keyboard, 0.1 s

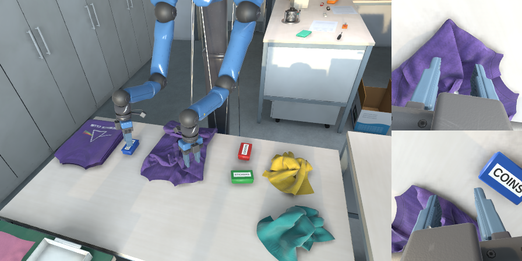R -391 790 929, -6 98 -18, -44 13 89, 46. L -82 816 794, -3 100 -9, -85 -7 -53, 42. Base. Camera 1713, -5 63 78, 100 8 0

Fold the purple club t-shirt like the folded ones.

R> f1 e2 L> a1 f2 s1 q2
